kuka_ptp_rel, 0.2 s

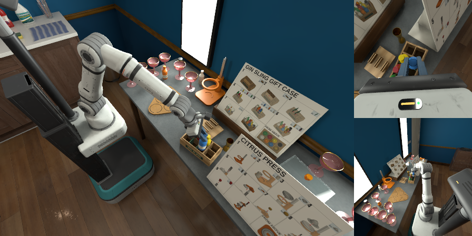R joints 62 23 100 11 25 -16, 381 -559 170, 32 -44 -84, -81 -58 -1, 20. Torso joints 400. Base. Camera 9 -796 857, 40 47 -79, 77 -64 0

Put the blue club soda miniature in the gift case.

PTP_REL {A1 0.01, A2 0.21, A3 0.52, A4 0.31, A5 -0.71, A6 -0.34}
GRIP(0.2)
